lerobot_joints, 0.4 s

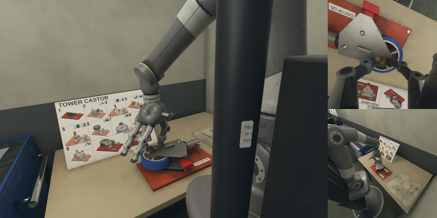R joints -16 1 26 126 -18 62 -104, 346 256 102, 0 0 -100, -65 76 0, 32, tips 0 -27 175, 30 124 158, 0 28 177, -30 123 158. Torso joints 678. Base. Camera -244 256 435, 95 -7 -31, -9 -99 -6
{"j1.pos": -16.1, "j2.pos": 1.1, "j3.pos": 26.1, "j4.pos": 126.0, "j5.pos": -17.6, "j6.pos": 62.1, "j7.pos": -104.4, "grip.pos": 21, "thumb_x.pos": 0.0, "thumb_y.pos": -26.8, "thumb_z.pos": 175.4, "index_x.pos": 30.3, "index_y.pos": 123.6, "index_z.pos": 157.6, "middle_x.pos": 0.0, "middle_y.pos": 28.5, "middle_z.pos": 177.5, "ring_x.pos": -30.3, "ring_y.pos": 123.5, "ring_z.pos": 157.8, "t1.pos": 678.2, "forward.pos": 0.0, "left.pos": 0.0, "turn_left.pos": 0.0}

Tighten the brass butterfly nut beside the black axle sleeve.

{"j1.pos": -16.6, "j2.pos": 0.8, "j3.pos": 25.1, "j4.pos": 126.2, "j5.pos": -17.0, "j6.pos": 61.9, "j7.pos": -60.1, "grip.pos": 0, "thumb_x.pos": 0.0, "thumb_y.pos": -7.7, "thumb_z.pos": 168.9, "index_x.pos": 30.3, "index_y.pos": 117.3, "index_z.pos": 163.0, "middle_x.pos": 0.0, "middle_y.pos": -1.4, "middle_z.pos": 166.6, "ring_x.pos": -30.3, "ring_y.pos": 117.1, "ring_z.pos": 163.3, "t1.pos": 678.2, "forward.pos": 0.1, "left.pos": 0.0, "turn_left.pos": 0.0}
